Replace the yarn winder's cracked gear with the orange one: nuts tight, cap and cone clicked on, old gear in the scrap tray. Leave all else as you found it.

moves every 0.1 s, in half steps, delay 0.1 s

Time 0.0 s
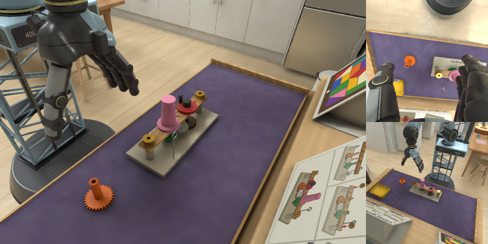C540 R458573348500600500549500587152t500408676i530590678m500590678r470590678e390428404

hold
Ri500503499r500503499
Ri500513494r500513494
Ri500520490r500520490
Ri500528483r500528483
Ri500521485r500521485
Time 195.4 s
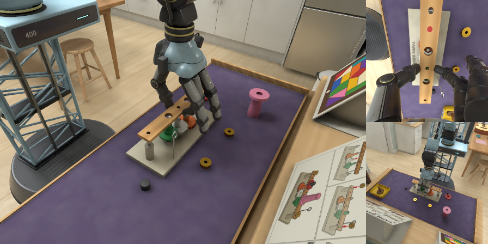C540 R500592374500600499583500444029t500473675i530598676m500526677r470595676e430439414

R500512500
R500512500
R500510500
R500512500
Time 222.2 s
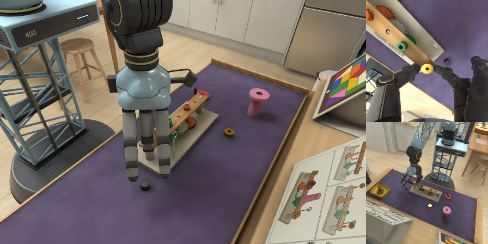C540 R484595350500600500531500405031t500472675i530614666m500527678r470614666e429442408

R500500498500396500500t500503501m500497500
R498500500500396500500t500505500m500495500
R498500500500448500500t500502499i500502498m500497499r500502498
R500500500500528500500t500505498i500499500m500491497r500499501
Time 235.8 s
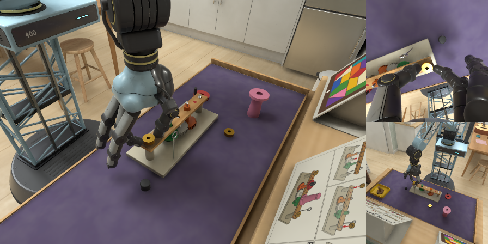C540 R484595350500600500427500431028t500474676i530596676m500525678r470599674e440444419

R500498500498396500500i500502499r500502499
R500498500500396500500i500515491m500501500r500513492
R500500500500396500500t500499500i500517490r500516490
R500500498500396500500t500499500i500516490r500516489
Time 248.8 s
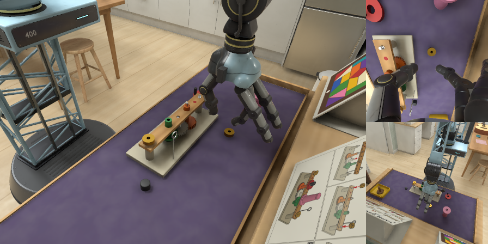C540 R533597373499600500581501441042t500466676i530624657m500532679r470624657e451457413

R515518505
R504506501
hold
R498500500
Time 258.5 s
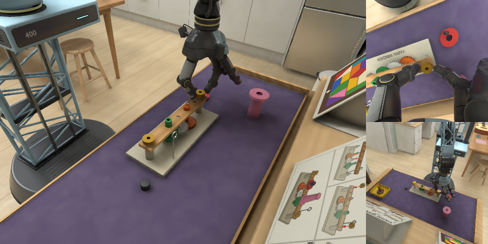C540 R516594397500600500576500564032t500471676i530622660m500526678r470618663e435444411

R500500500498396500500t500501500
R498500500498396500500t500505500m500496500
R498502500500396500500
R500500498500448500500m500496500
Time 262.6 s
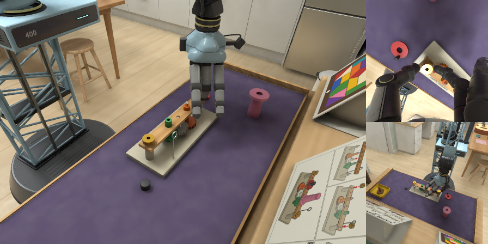C540 R516595397500600500519500402032t500471676i530617663m500526678r470624658e446442437

R500498500500394500500i500505496
R500498498500396500500i500505496
R500500498500396500500
R500500500500396500500
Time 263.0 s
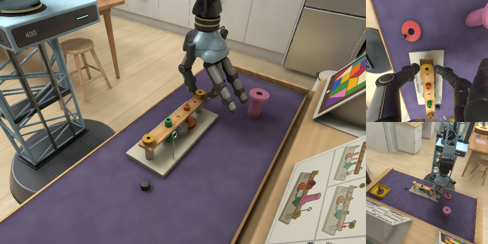C540 R516595397500600499587500450032t500471676i530623658m500526678r470625657e441442426

R500500500500396500500
R498500500500396500500
R498500500500396500500
R500500500500396500500
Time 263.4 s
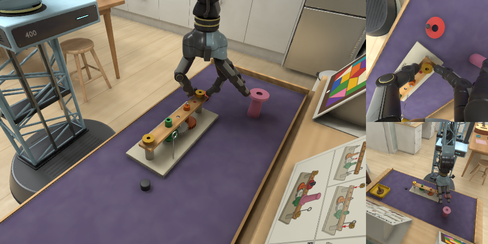C540 R516595397500600500597500523032t500471676i530625657m500526678r470625657e437443417

R500500498500396500500
R500500498500396502500
R500500498500396500500
R500500500500396500500
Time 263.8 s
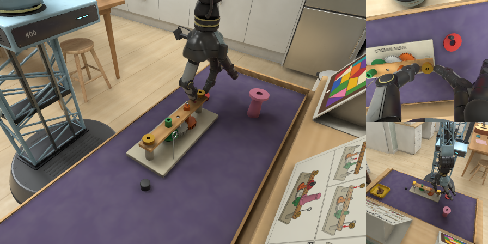C540 R516595397500600500555500583032t500471676i530625657m500526678r470625657e433445407

R498500500500396500500t500502500m500498500
R500502500500396500500t500505500m500496500
R500500500500416500500
R500500500500488500500t500501500m500499500
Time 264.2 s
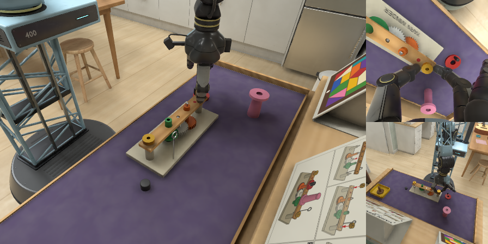C540 R516595397500600500488500599027t500474676i530625657m500525678r470625657e429448398

R500500502500562500500t500503499i500497502m500494498r500498501
R502500502500600500500t500507498i500494505m500487496r500495505e517484540
R500500500500606500500t500510496i500493506m500484494r500493506
R500500498500606500500i500492506m500486495r500492506
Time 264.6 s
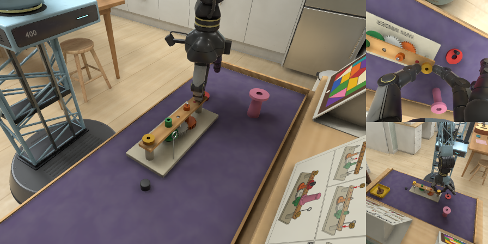C540 R516595397500600500542500591023t500475675i530620661m500522677r470620661e432446405

R500498500500606500500t500511497i500492506m500484495r500492506
R500498500500606500500t500510497i500492506r500492506
R500498500500604500500i500492505r500492505
R500500500500604500500i500492505r500492505
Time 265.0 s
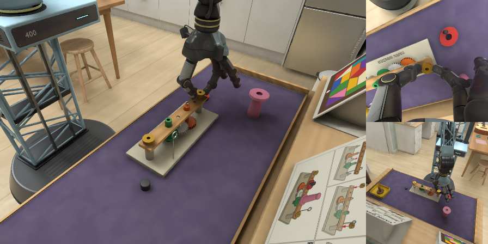C540 R516595397500600500593500537023t500476675i530610668m500522677r470610668e437443414

R500500500500604500500i500492505r500492505
R500500500500604500500i500492505r500492505
R500500500500604500500i500492504r500493504
R500498500500606500500
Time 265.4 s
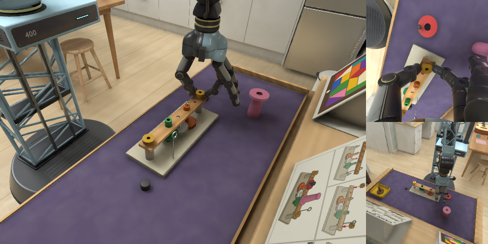C540 R516595397500600500596500472022t500476675i530602674m500522677r470602674e440442421

R500500500500606500500
R500500500500604500500i500497501r500498500
R500500500500604500500
R500500502500604500500r500498501
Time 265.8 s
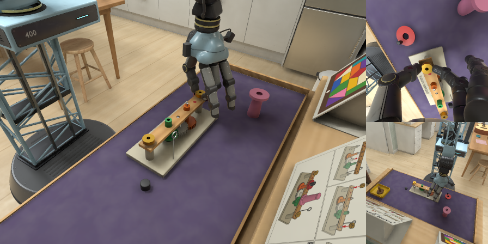C540 R516595397500600500551500414023t500476675i530596676m500522677r470597675e444442430

R500500502500604500500r500497501
R500500502500604500500
R500500500500604500500t500506498m500490497r500499500
R500500502500604500500t500501500m500498500r500502499
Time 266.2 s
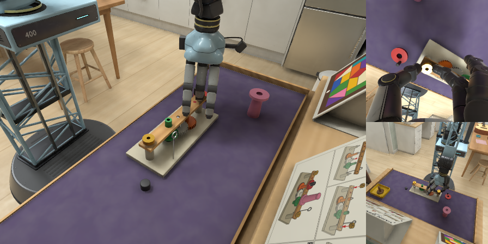C540 R516595397500600500469500405023t500476675i530595676m500522677r470594676e449443442

R500500502500586500500t500499500m500501500r500503499
R500500500500514500500
R500500500500438500500t500499500
R500500498500400500500t500498500m500500499
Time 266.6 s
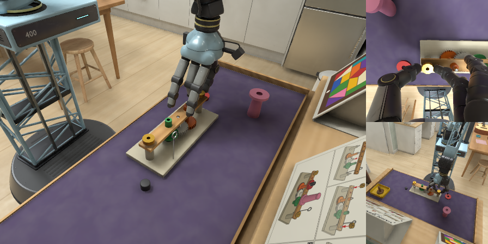C540 R516595397500600500455500411026t500475676i530595676m500524678r470597675e449443444

R500500500500394500500t500497500m500501500
R500500500500394500500m500501500
R498500498500394500500m500501500
R498500498500394500500
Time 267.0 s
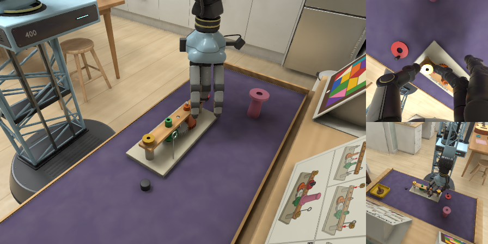C540 R516595397500600500529500404030t500472676i530595676m500525678r470597675e446442435

R500500500500396500500i500510495r500509495
R500498500500396500500i500519489m500501500r500516490
R500498500500396500500i500520488r500519488
R500500500500396500500t500499500i500518488r500517488
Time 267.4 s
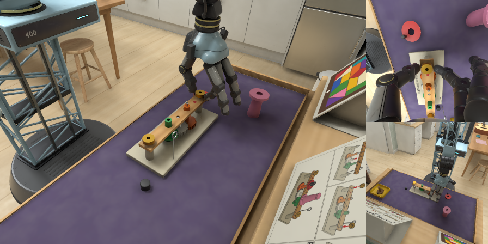C540 R516595397500600500587500450031t500472676i530611667m500526678r470611667e442442426

R500500498500396500500i500511492r500512491
R500500498500396500500i500508494r500507494e476506447
R498500498500396500500r500504497
R498500500500396500500
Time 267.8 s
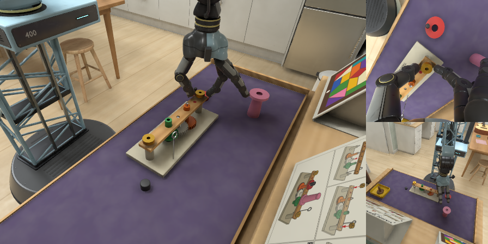C540 R516595397500600500597500523032t500471676i530623658m500526678r470623658e437443416

R500500500500396500500i500501499r500501499
R500500500500396500500
R500500498500396500500
R500500500500396500500
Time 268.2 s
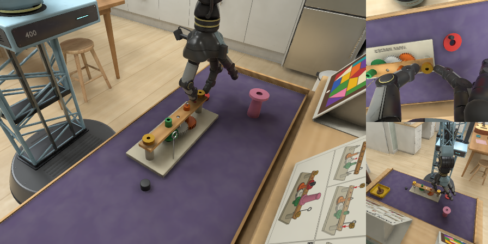C540 R516595397500600500556500583032t500471676i530624657m500526678r470624657e433445407

R500500500500396500500t500502500m500498500
R500502500500396500500t500504500m500496500
R500500500500404500500t500504500
R498500500500440500500t500501500m500499500
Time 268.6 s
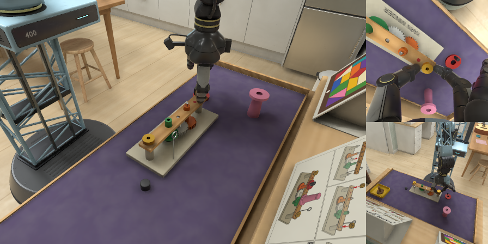C540 R516595397500600500493500600028t500473676i530624657m500524678r470624657e430448399

Rt500503499i500498502m500495498r500498502
R500500500t500507498i500494505m500488496r500496504
Rt500510496i500493506m500483494r500493506
R500500500500510500500i500492506r500492506
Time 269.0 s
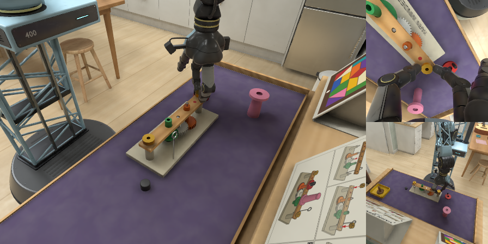C540 R516595397500600500476500597024t500475675i530621660m500523677r470622659e429450396

R500498500500546500500t500510497i500492506m500484495r500492506
R502498500500584500500i500492506r500492506
R502498500500604500500i500492505r500492505
R500500500500606500500i500492505r500492505
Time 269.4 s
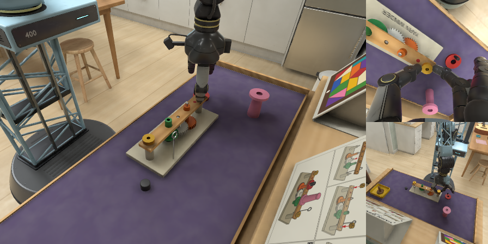C540 R516595397500600500525500597023t500476675i530610668m500522677r470611668e432447402

R500498500500604500500i500492505r500492505
R500498500500604500500i500492505r500492505
R500500500500606500500r500492505
R500498500500606500500r500492504
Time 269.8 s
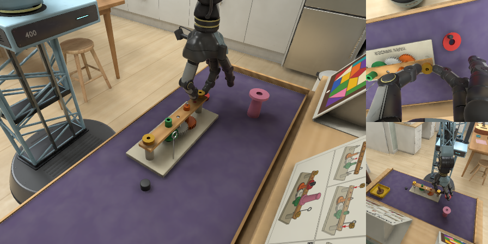C540 R516595397500600500585500553023t500476675i530601674m500522677r470601673e436444412

R500498500500604500500
R500500500500604500500
R500500500500604500500
R500498498500604500500
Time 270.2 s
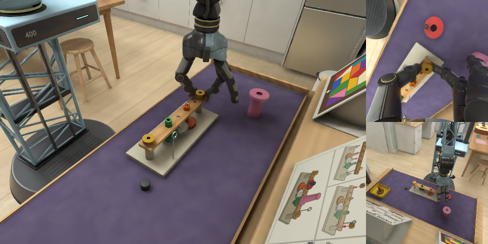C540 R516595397500600500598500481023t500475675i530600675m500522678r470596676e440442422

R500498498500604500500
R500498500500606500500
R500498500500606500500
R500500500500604500500
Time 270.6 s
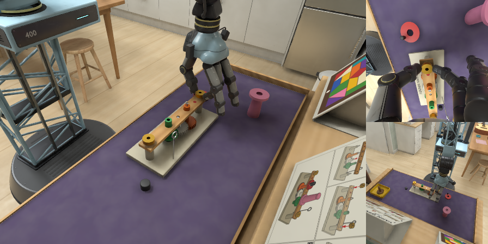C540 R516595397500600500566500425023t500475675i530600675m500522678r470596676e443442429

R500500500500604500500
R498498500500604500500
R498498500500604500500
R498500500500604500500t500506498m500490497r500499500e517504538
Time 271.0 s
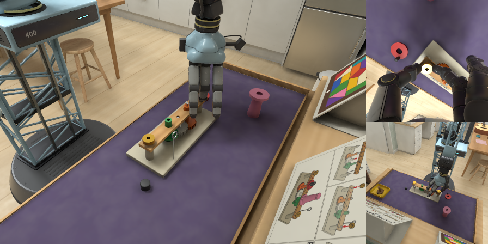C540 R516595397500600500487500401024t500475675i530600675m500522678r470596676e448443440

R500500502500604500500t500501500m500498500r500499500
R500498502500586500500t500499500m500501500r500501500
R500500502500514500500r500501500
R500500500500440500500t500499500
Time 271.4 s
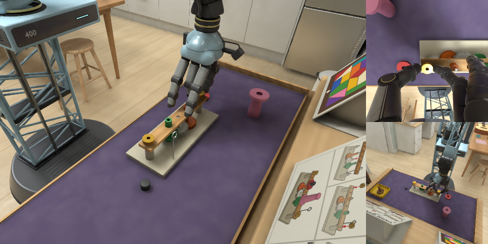C540 R516595397500600500437500422027t500475676i530600675m500525678r470596676e450444446

R499500496500400500500t500498500m500499499
R500498500500392500500t500498500m500501499
R498500500500392500500t500498500m500501500
R498500500500394500500t500499500
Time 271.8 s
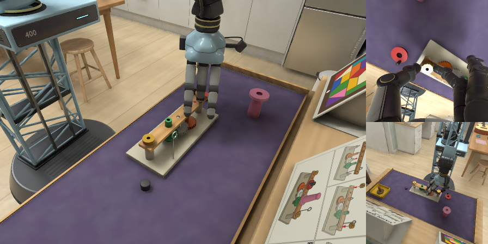C540 R516595397500600500501500400029t500473676i530600675m500525678r470596676e447443439

R500500500500396500500i500505497m500501500r500505497
R500498500500396500500t500499500i500514491r500516491
R500498498500396500500i500514491m500501500r500517490
R500498498500396500500i500515490r500516490
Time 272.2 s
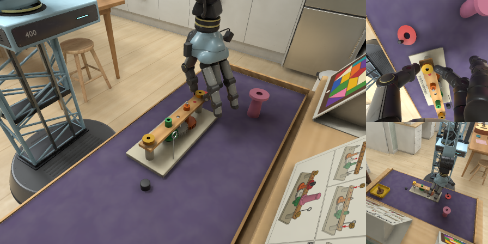C540 R516595397500600500576500435031t500472676i530610668m500526678r470609669e442442428

R500500500500396500500i500512491r500513490
R500500500500396500500i500509492r500510492
R500500498500396500500i500506495r500507494
R500500498500396500500
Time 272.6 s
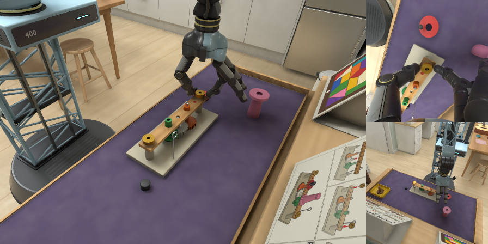C540 R516595397500600500600500495032t500471676i530621660m500526678r470621660e439442421

R498500500500396500500r500502498
R498500500500396500500
R500500500500396500500r500501499
R500502498500396500500
